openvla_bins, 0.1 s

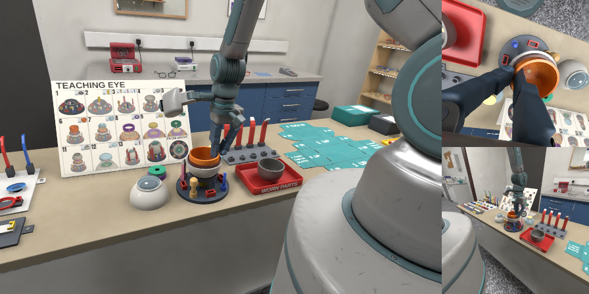R -14 20 761, -13 90 43, -91 7 -42, 5. Base. Camera 481, 8 -89 -46

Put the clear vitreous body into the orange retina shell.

128 128 128 129 128 128 58 128 128 128
